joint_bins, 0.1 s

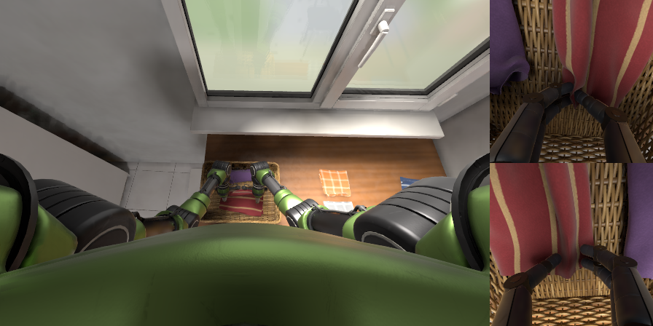R joints -27 3 55 18 -95 23, 303 -69 26, 0 0 -100, 100 -1 0, 28, tips 0 -23 145, 12 21 146, -12 21 146. L joints -21 0 61 13 -98 18, 303 109 33, 0 0 -100, -100 1 0, 0, tips 0 12 146, 12 -5 147, -12 -5 148. Torso joints 842. Base. Head 0 69. Camera 88 0 1071, 36 0 -93, 0 -100 0

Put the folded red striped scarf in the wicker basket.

128 128 128 128 128 128 112 128 122 128 128 134 128 128 134 128 128 128 128 128 128 128 0 128 141 133 128 115 132 128 114 132 128 128 128 128 128 128
